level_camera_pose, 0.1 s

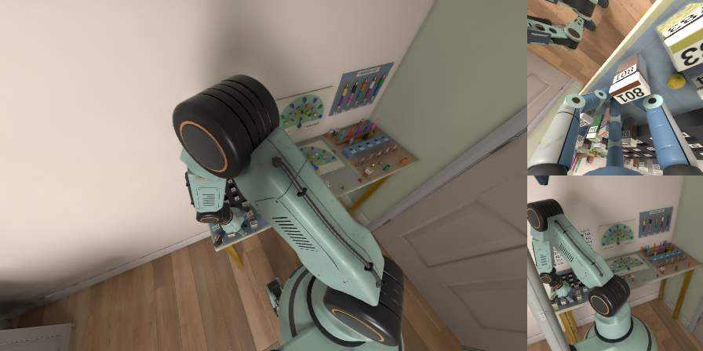R -90 711 261, 27 95 13, -56 5 83, 9, tips 0 -13 147, 10 6 146, -11 6 147. Base. Camera 1532, 0 81 59, 100 0 0
R478678315527595513444505583009t500500500i500500500m500500500 B500500500

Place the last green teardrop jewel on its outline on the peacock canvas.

R477678317526596513439506579011t500499500m498503502
